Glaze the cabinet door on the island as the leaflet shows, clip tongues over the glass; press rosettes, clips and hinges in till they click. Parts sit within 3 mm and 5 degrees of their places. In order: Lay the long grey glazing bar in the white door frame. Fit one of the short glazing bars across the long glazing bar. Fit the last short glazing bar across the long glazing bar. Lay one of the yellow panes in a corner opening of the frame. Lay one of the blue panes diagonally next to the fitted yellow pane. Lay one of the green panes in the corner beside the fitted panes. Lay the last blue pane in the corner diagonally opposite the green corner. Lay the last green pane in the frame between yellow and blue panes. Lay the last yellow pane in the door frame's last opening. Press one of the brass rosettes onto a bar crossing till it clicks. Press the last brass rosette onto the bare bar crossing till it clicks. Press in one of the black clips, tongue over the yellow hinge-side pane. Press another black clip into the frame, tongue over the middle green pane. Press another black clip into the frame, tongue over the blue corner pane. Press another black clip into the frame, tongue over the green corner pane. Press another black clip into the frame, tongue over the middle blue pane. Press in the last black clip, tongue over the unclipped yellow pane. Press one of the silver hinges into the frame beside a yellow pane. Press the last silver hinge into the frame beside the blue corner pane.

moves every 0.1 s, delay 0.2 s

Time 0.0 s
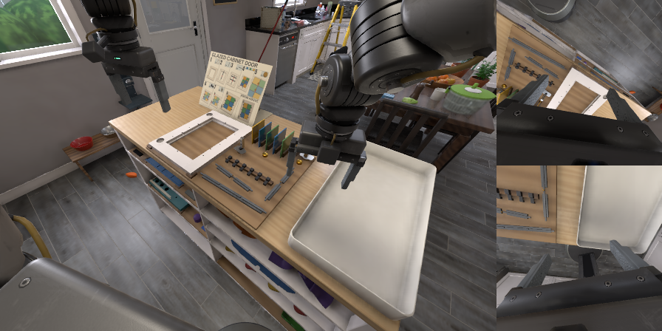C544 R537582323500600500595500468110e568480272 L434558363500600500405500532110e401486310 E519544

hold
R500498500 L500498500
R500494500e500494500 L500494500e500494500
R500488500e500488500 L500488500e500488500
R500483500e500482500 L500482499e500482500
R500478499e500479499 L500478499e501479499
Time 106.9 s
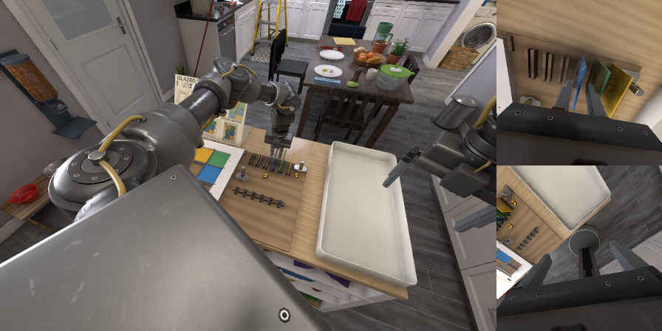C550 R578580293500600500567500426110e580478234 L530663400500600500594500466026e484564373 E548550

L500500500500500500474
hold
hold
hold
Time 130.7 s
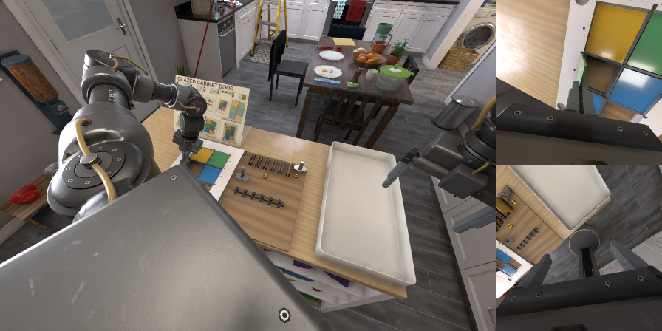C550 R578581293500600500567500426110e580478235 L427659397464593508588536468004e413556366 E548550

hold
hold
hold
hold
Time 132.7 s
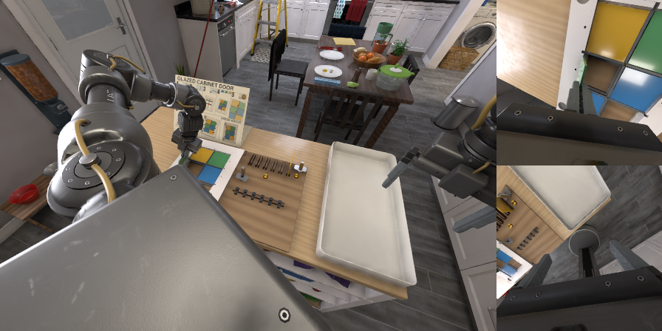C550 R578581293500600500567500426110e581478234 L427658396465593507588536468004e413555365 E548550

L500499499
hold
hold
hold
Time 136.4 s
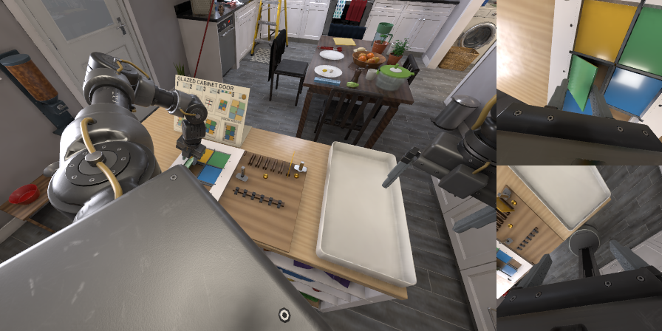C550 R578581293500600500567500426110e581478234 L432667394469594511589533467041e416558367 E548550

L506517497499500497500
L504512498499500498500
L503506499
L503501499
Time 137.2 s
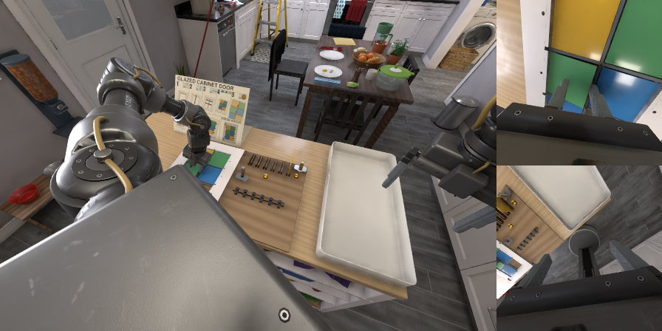C550 R578581293500600500567500426110e581478234 L437675392474596510590528467040e420561368 E548550

hold
L500500500
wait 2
L500493499
L502486500
L512481500500500499500
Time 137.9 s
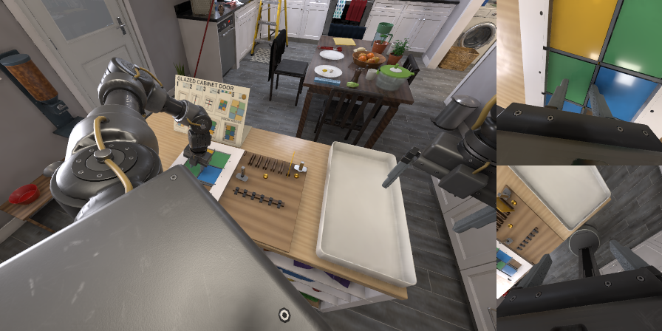C550 R578581293500600500567500426110e581478234 L437675392474596510590528467040e420561368 E548550

L524480500499500498500
L538483500499500498500
L549486501499500497500
L555488501498500497500
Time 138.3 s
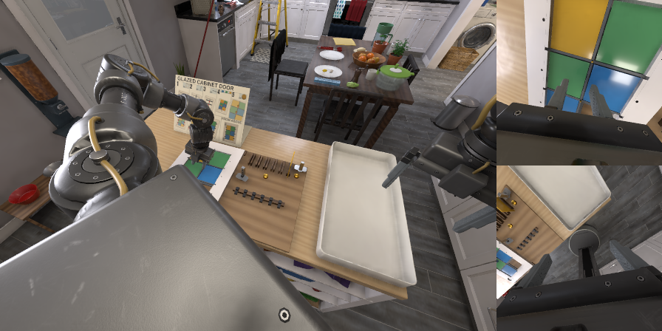C550 R578581293500600500567500426110e581478234 L447667392477597509591525467040e422559369 E548550

L555490500498500497486
L555491500499500496500
L554491500499500496500
L554490500498500496500
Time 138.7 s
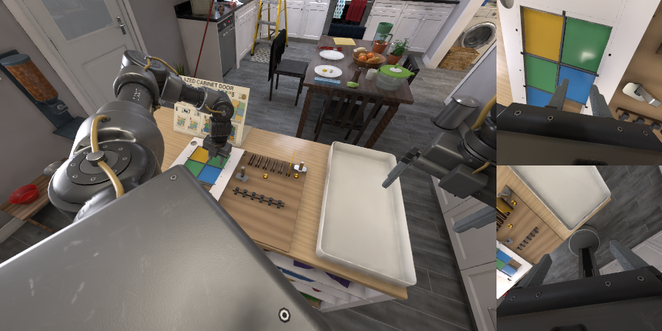C550 R578581293500600500567500426110e580478234 L467663392481598507592521466037e436558374 E548550

L555490500498500496500
L555491501499500496500
L555491500499500497500
L554491500499500497500
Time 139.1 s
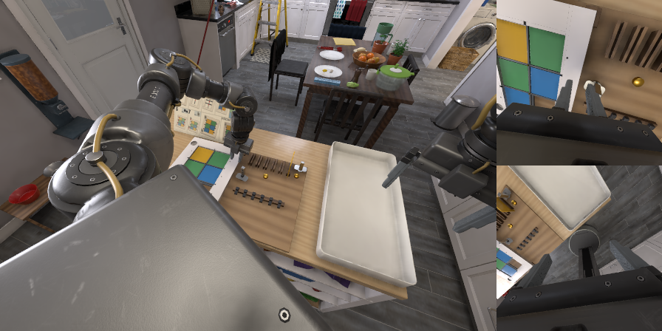C550 R578581293500600500567500426110e581478234 L490659393487599505593514466026e452558377 E548550

L554491500499500496500
L554491500498500496500e542496496
L555491500498500496500
L554491500499500496500
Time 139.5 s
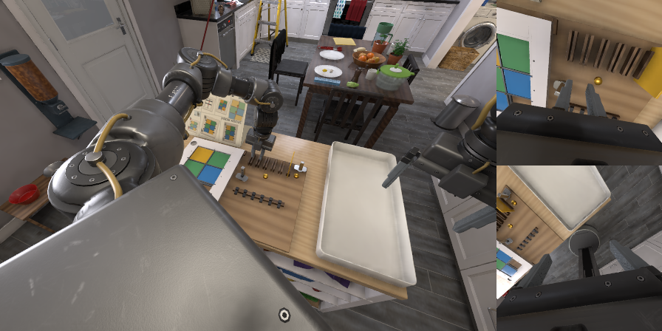C550 R578581293500600500567500426110e581478234 L513655393492600503593509466026e470558376 E548550

L552492500499500496500
L547494500499500496500
L539496500
L528500500500500498500
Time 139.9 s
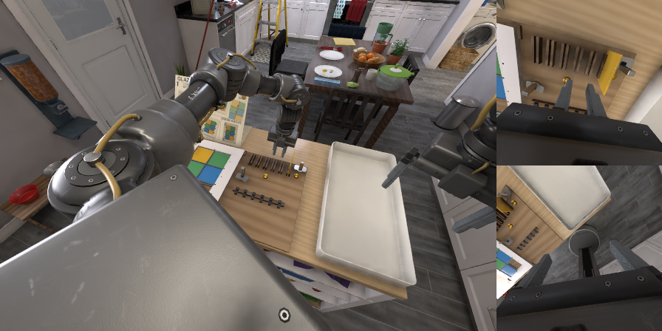C550 R578581293500600500567500426110e581478234 L536652393497600500594503465026e488558372 E548550

L520503500500500498500
L510506501
L503506500
L500504500
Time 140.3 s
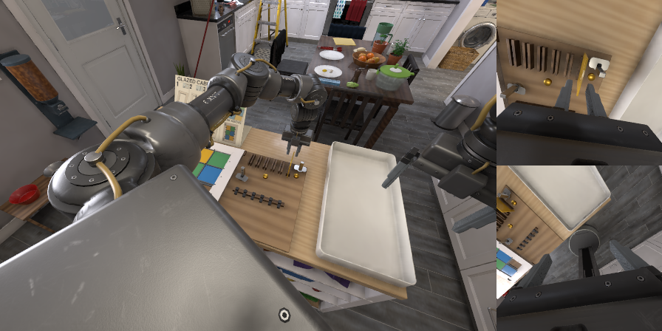C550 R578581293500600500567500426110e581478234 L548653393500600500594500466026e497560368 E548550

hold
L500500500
hold
hold
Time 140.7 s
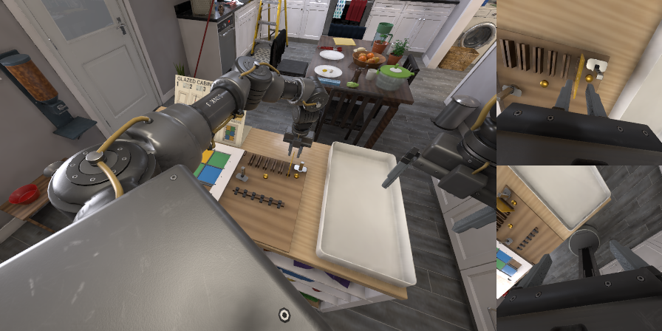C550 R578581293500600500567500426110e581478234 L548654393500600500594500466026e498560368 E548550

L499507500
L499513500
L500518500
L500519500
L500517500
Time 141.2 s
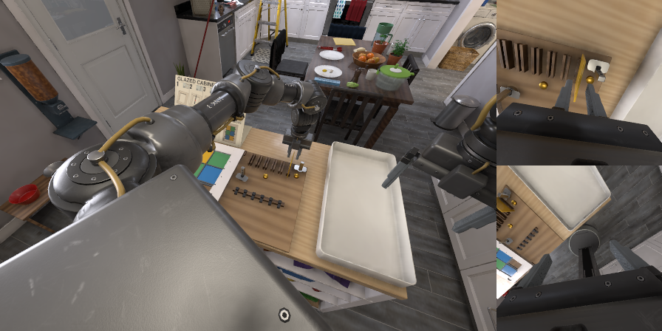C550 R578581293500600500567500426110e581479234 L548659393500600500594500466026e499563367 E548550

L500512500
hold
L499501500
L499500500500500500474
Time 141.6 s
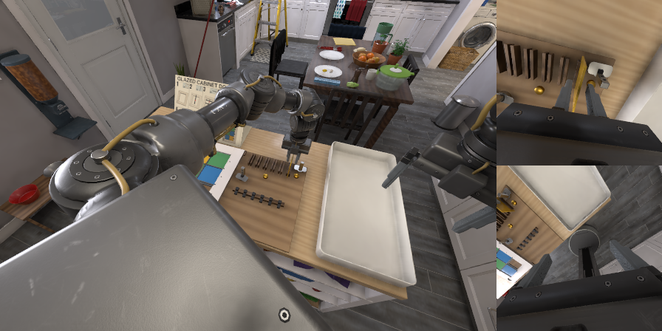C550 R578581293500600500567500426110e581478234 L547664393500600500594500466026e500567366 E548550

L500500500
hold
hold
hold
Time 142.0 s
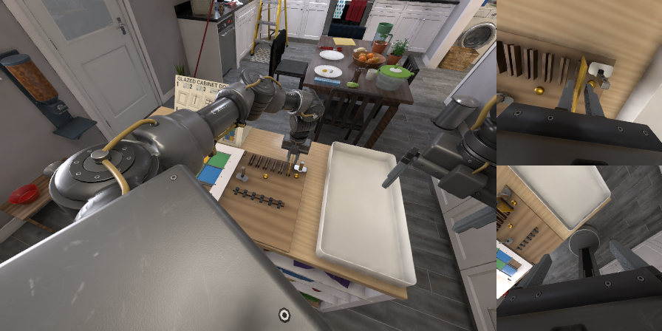C550 R578581293500600500567500426110e581478234 L547664393500600500594500466007e500567366 E548550

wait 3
L500499500
L500497500
L500495500
L500493499
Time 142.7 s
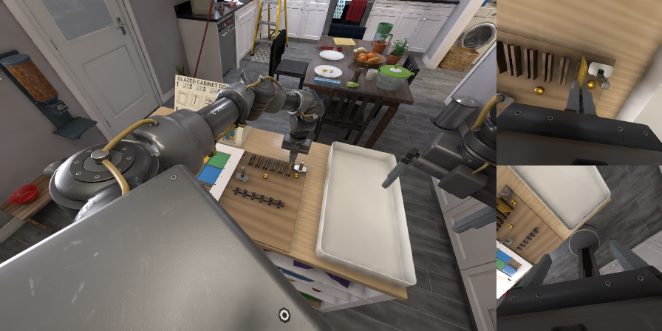C550 R578581293500600500567500426110e581478234 L547663393500600500594500466004e500567366 E548550

L500493499
L500493500
L500493500
L500494500
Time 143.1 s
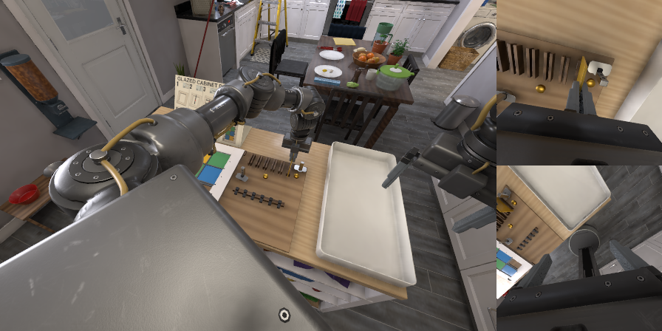C550 R578581293500600500567500426110e581478234 L547661393500600500594500466004e499565367 E548550

L500494500
L500494500
L500495499
L500497499
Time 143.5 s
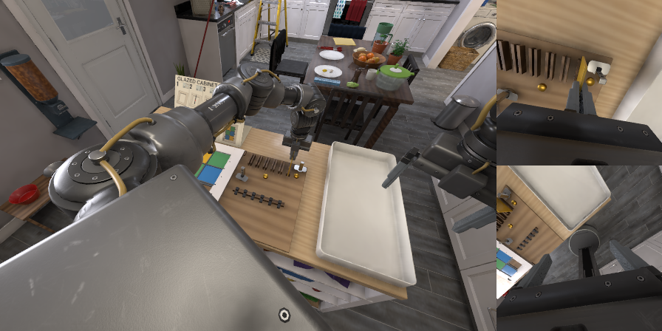C550 R578581293500600500567500426110e581478234 L547658393500600500594500466004e499563367 E548550

hold
hold
hold
L500496500
L500491500
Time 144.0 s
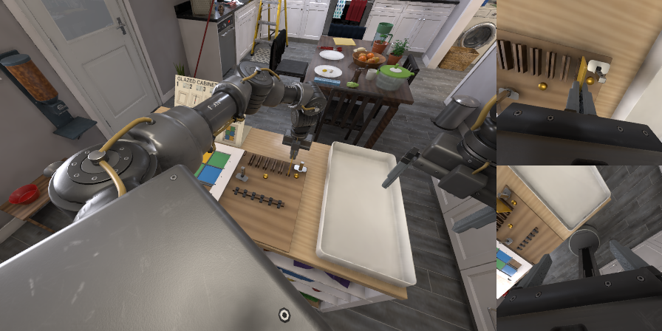C550 R578581293500600500567500426110e581478234 L547658393500600500594500466003e499563367 E548550

L500487500
L499486499
L495483498
L489480497500500499500
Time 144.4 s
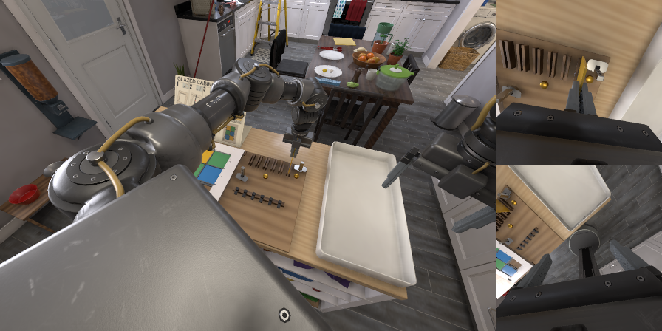C550 R578581293500600500567500426110e581478234 L547653393500600500594500466003e497560368 E548550

L477481492499500497500
L464484489498500496500e447486518
L456490487498500496500
L454495485498500496500
